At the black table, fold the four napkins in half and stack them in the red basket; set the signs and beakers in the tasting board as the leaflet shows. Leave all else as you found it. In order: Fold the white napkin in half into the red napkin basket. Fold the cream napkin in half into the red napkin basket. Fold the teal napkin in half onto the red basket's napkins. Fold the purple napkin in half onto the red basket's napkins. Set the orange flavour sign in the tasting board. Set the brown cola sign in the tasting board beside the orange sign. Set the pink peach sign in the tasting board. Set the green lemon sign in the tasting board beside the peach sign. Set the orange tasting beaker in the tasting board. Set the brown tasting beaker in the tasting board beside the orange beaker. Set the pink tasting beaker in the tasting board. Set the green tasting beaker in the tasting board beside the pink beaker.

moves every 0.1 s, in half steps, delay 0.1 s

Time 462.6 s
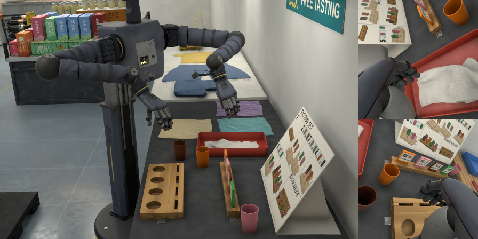C520 R478650645501600499585499447079t515500624i521593625m504593625r488594621l473593608e382585631 L548654693518597517477487596078t515500625i521407626m504407625r488407622l472405607e570594780

R505498509 L430486481484480512500e495518474
R507498512 L430488481484480512500e492518466
R509498515 L430488481486482511500e489518460
R509498515 L437490483489484509500e487516457
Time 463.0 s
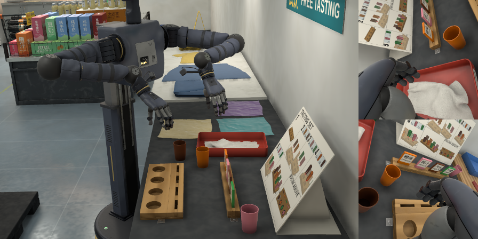C520 R479649647501600499585498447079t515500624i521593625m504593625r488594621l473593608e384585630 L533651689507599507463496593078t515500625i521407626m504407625r488407622l472405607e568597774

R507498512 L445492484491486507500e487516460
R506500508 L460496491492490506500e488512471
R504500505 L475498494495494504500
hold
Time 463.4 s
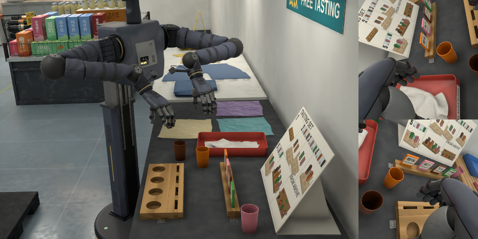C520 R481649649501600499585499447079t515500624i521593625m504593625r488594621l473593608e387584629 L521649686501600500454501589078t515500625i521407626m504407625r488407622l472405607e566600766

L497500500
hold
hold
B499500503
B495500511
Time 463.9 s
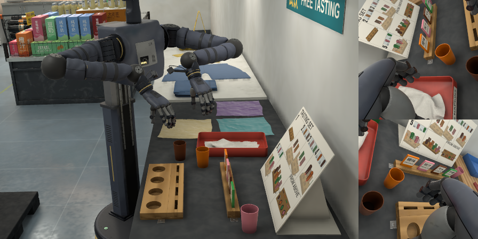C520 R481649649501600499585499447079t515500624i521593625m504593625r488594621l473593608e388584628 L519649685501600499453501588078t515500625i521407626m504407625r488407622l472405607e565600765

B489500523
L501498504 B483499536
R499496506 B478499547
L499498506500498500500 B473499555
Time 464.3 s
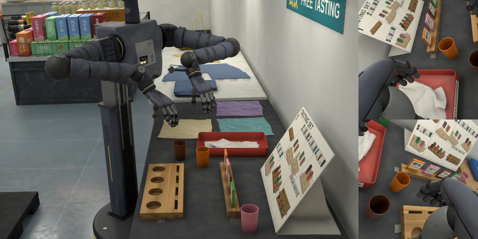C520 R485649654501600500588499453079t515500624i521593625m504593625r488594621l473593608e393584628 L521649693501600499448501585078t515500625i521407626m504407625r488407622l472405607e561600776

B469498562
R498500501 B467498571
B465498575
B463497576
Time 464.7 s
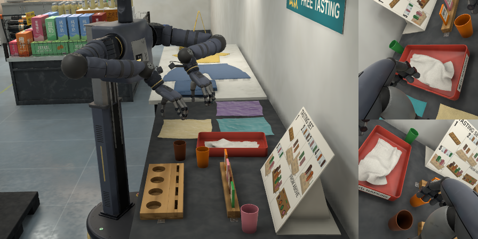C520 R494649673501600500595499470079t515500624i521593625m504593625r488594621l473593608e408584629 L522649717501600500432501573078t515500625i521407626m504407625r488407622l472405607e546600806

B463497578
L498498501 B464497576
R500500500 B466498571
B468498566
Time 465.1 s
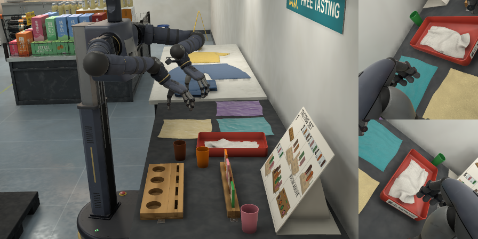C520 R499649697501600500600499493079t515500624i521593625m504593625r488594621l473593608e426584634 L516649746501600500417501556078t515500625i521407626m504407625r488407622l472405607e519600838

B471498560
R500500497 B476498551
B481499540
L502502496 B486499528
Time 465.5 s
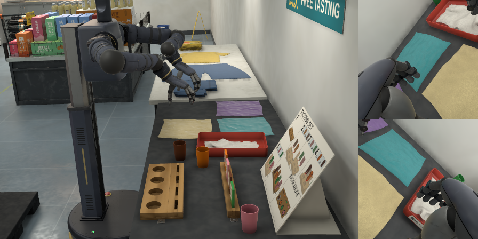C520 R499649716501600500599498511079t515500624i521593625m504593625r488594621l473593608e439584641 L507649768501600500408501539078t515500625i521407626m504407625r488407622l472405607e493600858

R502502496 B491499518
hold
L502500499
hold
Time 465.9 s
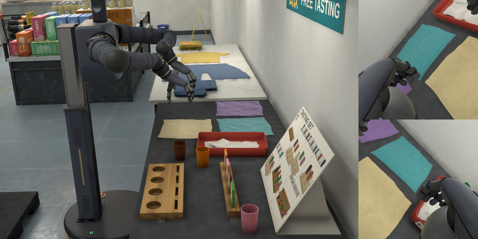C520 R498649721502600500599498517079t515500624i521593625m504593625r488594621l473593608e442584643 L503649773501600500406501534078t515500625i521407626m504407625r488407622l472405607e484601863

R500500500
hold
hold
hold
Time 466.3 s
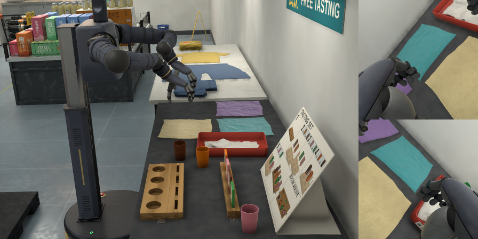C520 R498649721501600500599499517079t515500624i521593625m504593625r488594621l473593608e442584643 L503649773501600500406501534078t515500625i521407626m504407625r488407622l472405607e485600863

hold
R501506502 L502506499 B500500500
R502514503498500501500 L503514498
R505526504 L505526494
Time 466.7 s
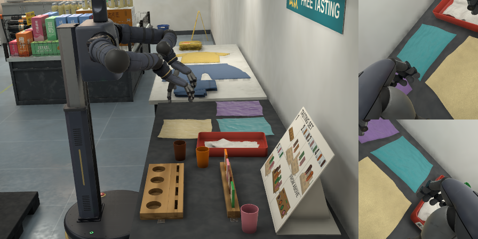C520 R499649721501600500599498517079t515500624i521593625m504593625r488594621l473593608e443584643 L503649773501600500406501534078t515500625i521407626m504407625r488407622l472405607e485601863

R509538505 L508538491
R509550505 L510548490500502500500
R509556505 L510556490
R509560505 L508560491e495530491
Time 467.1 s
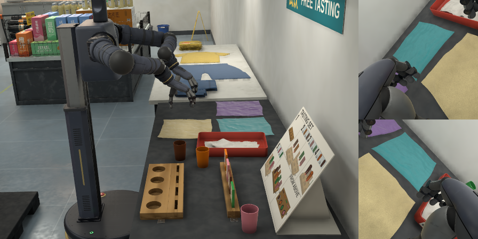C520 R500657722501600500599499517079t515500624i521593625m504593625r488594621l473593608e447586645 L505657772501600500406501535078t515500625i521407626m504407625r488407622l472405607e484605862

R508560507 L507560492499500498500e495528491
R505562506 L505562494e493532491
R504562505 L504562495e491534489
R502564503 L501564494e490534490
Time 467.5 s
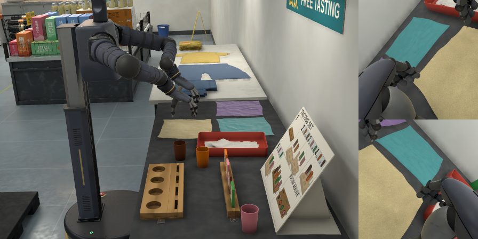C520 R502670723501600500599499517079t515500624i521593625m504593625r488594621l473593608e452592648 L507670770501600500406501535078t515500625i521407626m504407625r488407622l472405607e483612859

R500564503 L499564496e490534490
R500558503 L499558498e491530492
R500550503 L500550500
R500534500e511514511 L500536500
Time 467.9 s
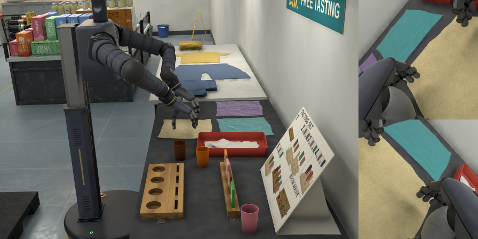C520 R502684724501600500599499517079t515500624i521593625m504593625r488594621l473593608e456598651 L507684769501600500406501535078t515500625i521407626m504407625r488407622l472405607e481619857

R498520501 L500522500
R500510500
hold
hold
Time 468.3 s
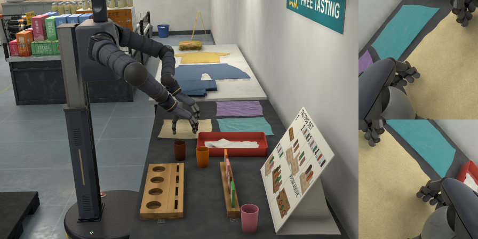C520 R502689724501600500599499517079t515500624i521593625m504593625r488594621l473593608e458600653 L507689769501600500406501535078t515500625i521407626m504407625r488407622l472405607e480622857

L500500500
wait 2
R500502500499502498500 L500504500
R500508500 L500508500500502500500
R500514503502502499500 L497512500
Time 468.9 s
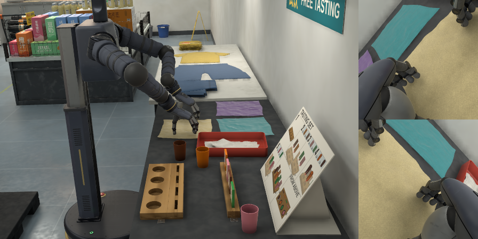C520 R502690724501600499599499516079t515500624i521593625m504593625r488594621l473593608e458600653 L507690769501600500406501535078t515500625i521407626m504407625r488407622l472405607e480622857

R500516503 L498514501
R500516500 L500514500
R500514500 L500512500
R499516498 Lm500499500
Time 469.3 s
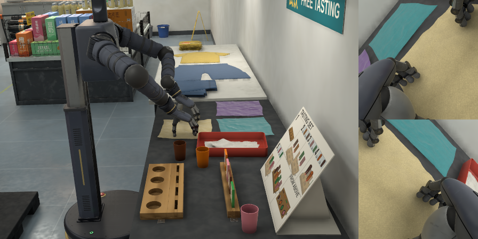C520 R502692725502600500599498516080t515499624i521593625m504593625r488594621l473593608e459602654 L507692769501600500407501536078t515500624i521407626m504407625r488407622l472405607e479623856

R498514497
R498512497t502502500 L500506500
R498510497t502502500
Rt502502501
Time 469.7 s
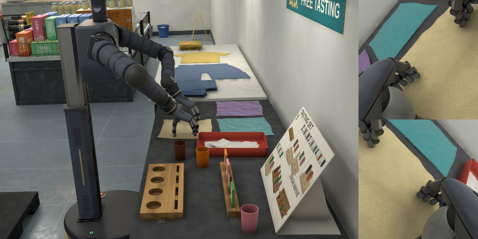C520 R502693725501600500599499516080t514499624i521593625m504594625r488594621l473593608e459602654 L506692769501600500407501536078t515499624i521407626m504407625r488407622l472405607e479623856

Rt503503501 L500506500
R499508496
Rm500499501 Lt501501500
Rt503503501m499499501
hold
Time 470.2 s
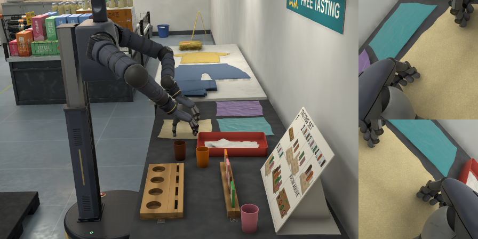C520 R502692725501600500599499516079t514500624i521593625m505594625r488594621l473593608e459602654 L506692769501600500407501536078t515500624i521407626m504407625r488407622l472405607e479623856

Rt503503501 Lm501499500
Rt501505500i500494500m500495500r500494500l500495502 Lt500495500i500504500m500505500r500504500l500504502
Rt501504500
Ri500494500r500494500l500495501 Li500504500m500505500r500504500l500504501
Rt501506500i500494500r500495500l500496500 Lt500494500i500504500m500505500r500504500l500506501
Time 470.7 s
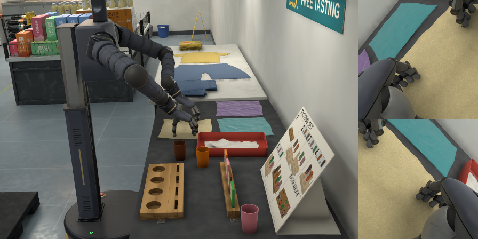C520 R502692725502600500599498516076t514499624i521588625m504593625r488588621l473589609e459602654 L506692769501600500407501536075t514499624i521410626m504408625r488410622l472409608e479623856

Ri500494500m500495500r500495500l500497500 L500506500i500504500m500505500r500504500l500507501
R499510498t501507500i500494500m500500499r500495500l500496500 Lt501493500i500504500m500505500r500504500l500506500
Rt501503501i500495500r500495500l500496500 Li500505500m500505500r500505500l500505500
Ri500495500m500501500r500495500l500496500 Lt501493500m500505500r500505500l500504500
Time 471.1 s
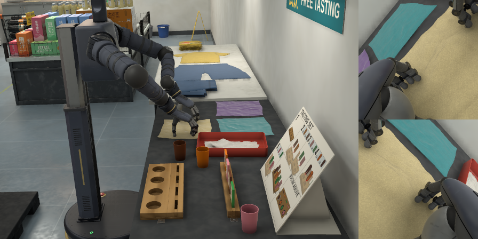C520 R502692725501600500599499516071t514501624i521581625m504592625r488582621l473583610e459603654 L506692769501600500407501536070t514497624i521414625m504411625r488415622l472417609e479624856

Ri500495500r500495500l500497500 L503508500t501493501i500505500m500505500r500505500l500505500
Rt501502500i500495500r500495500l500496500 Lt501492501m500505500r500505500l500505500
Rt501501500i500495500r499495500 Lt501497500i500505500m500505500r500505500l500505500
Ri500495500r499495500l500496500 L498506501t501498500i500505500m500505500r500505500l500505500
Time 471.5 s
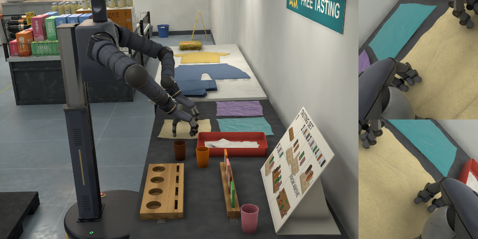C520 R502692725502600500599498516071t514500624i521578625m504592625r488576621l473578609e459603654 L506692768501600500407501536066t514496624i521418626m504415625r488421622l472423609e479623856

Rr500495500l500496500 Lm500505500r500505500l500505500
Ri500495500r500495500l500496500 Li500505500m500505500r500505500l500505500
Ri500495500r500495500l500496500 L500508500i500505500m500505500r500506500l500505500
R498508497i500494500r500496500l500496500 Li500505500m500505500r500506500l500505500
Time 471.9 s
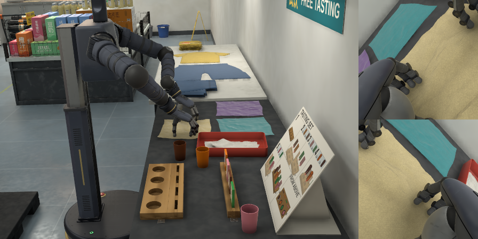C520 R503692725502600500599498516071t514498624i521577626m504592625r487569621l473574609e459603654 L507692768502600500407502536062t514497624i521420626m504420625r488428622l472429609e479624856

Rt501506501i500497499m500499500r500510500l500508500 L498508501i500505500m500505500r500506500l500505500
Rt502513501i500494499m500497500l500509500 Li500505500m500505500r500506500l500505500
R498510497t502520501i499491498m500495500 Lm500505500r500506500l500505500
Rt502522500i499492499m500495500r500502500l500501499 Li500501499m500505500r500506500l500505500
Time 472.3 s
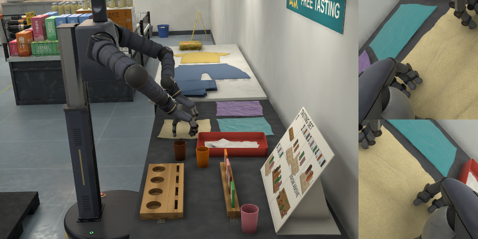C520 R502692725501600500599498516067t514500624i521572625m504591625r487577621l473580610e459603654 L507692768502600499407502536060t514497624i521421626m504425625r488436622l472436609e479624856

Rt502521500i500494499m500494500r500499500l500499500 Lm500505500r500506500l500505500
R503508498t502521500r500498500l500498500 Lm500505500r500506500l500505500
R505508496t502520499i500496500m500494500r500497500l500497500 Lt501495501m500501500r499497500l500498500
Rt502520499i500496500m500495500r500496500l500496500 Lt501488500i500504500m500502499r500488500l501487500
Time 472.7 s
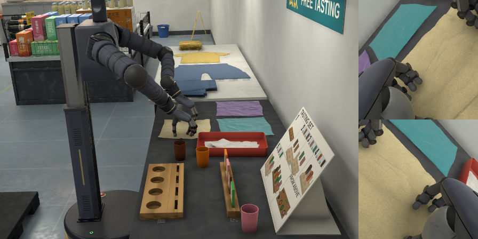C520 R501692725501600500599499516055t513506625i521565624m504587625r487577621l472579609e459602654 L507692768502600500407502536057t514497624i521422625m504427626r488443622l472442609e479624856

R506506498t502519498i500496499m500495499r500496500l500496500 Lt501481500i500508500m500504499
Rt502520498i500495499m500494499r500495500l500495500 Lt502478498i500509499m500505498
Rt502518497i500494499m500493499r500494500l500494500 Lt502477498i500508499m500506499r500500499l500499500
Rt502514498i500494500m500494500r500493500l500494500 Lt502478498i500508499m500506500r500504500l500504500
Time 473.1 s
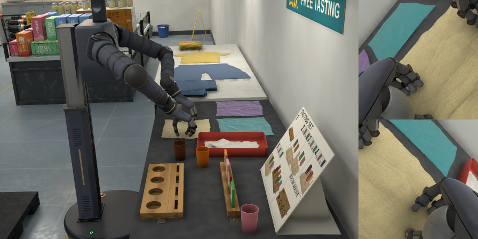C520 R502692725501600500599499516034t515521624i521559623m504580624r487571621l472573609e459602654 L506692769501600500407501536043t514488624i521430624m504431624r488431622l473429609e479624856

R504502499500500500500t502512498i500494500m500494500r500494500l500494500 L503502500500500500500t502482498i500506499m500506500r500505500l500506500
Rt501509498i500494499m500494500r500494500l500494500 L503502500t502483497i500506499m500506499r500506500l500506500
Rt500507499i500494499m500494500r500494500l500494500 Lt501489497i500506499m500507499r500506500l500506500
Rt500505499i500495499m500495500r500495500l500495500 Lt501493499i500506500m500506500r500506500l500506500
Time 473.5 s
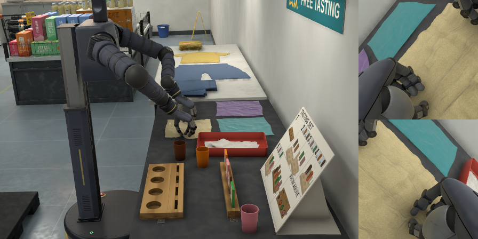C520 R502693725501600500599499516015t516533622i521552623m505573624r487564621l472566609e459603654 L506693769500600500407500536017t516469622i521437623m504438624r488436622l473435609e479624856

Rt500505500i500495500m500495500r500495500l500495500 Lm500505500r500505500
R497500500t500505499i499495500m500495500r500496500l500496500 Lt500496500i500504500m501505500r500505500l500504500
Rt500506499i499494499m500496500r500496500l500496500 Lt500495499i500505499m501505499r500505500l500505500
Rt501506498i499493498m500495499r500495500l500496500 Lt499504503i500499502m500502502r500506500l500506500
